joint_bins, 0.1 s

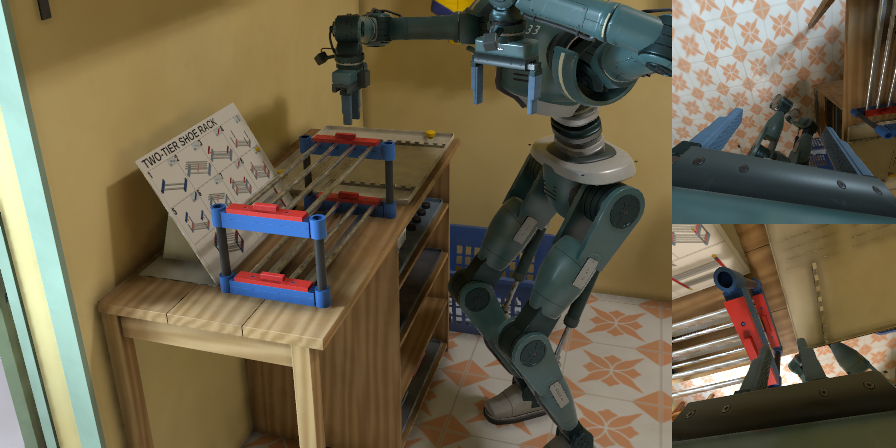R joints 87 36 -77 98 89 -102 -77, 469 -148 229, 1 -1 -100, -66 -75 0, 37. L joints 145 70 -113 127 -57 103 -95, 300 279 352, -1 0 -100, 48 -88 0, 110. Torso joints 381. Base. Camera 1023 1575 784, -25 -87 -42, -95 30 -5

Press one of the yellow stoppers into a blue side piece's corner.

124 142 129 142 127 129 141 85 128 128 128 128 128 128 128 255 128 128 128 128
